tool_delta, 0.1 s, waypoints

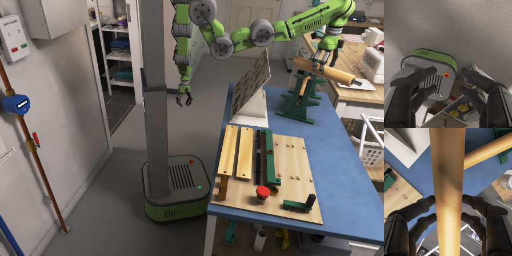R 591 421 1114, 4 100 4, 79 -5 61, 41, tips 19 -27 145, 18 30 146, -18 30 146, -18 -27 146. L -30 970 1731, -1 98 -21, 91 10 40, 40, tips 18 28 147, 18 -27 147, -18 -27 147, -18 27 147. Base. Camera 1574, 2 56 83, 100 -3 0

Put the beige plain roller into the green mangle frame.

R533544496501498539485t500539480i500445466m500445465r500553465 L500500500499500500499t500500500i500500500m500500500r500500500 B500500500
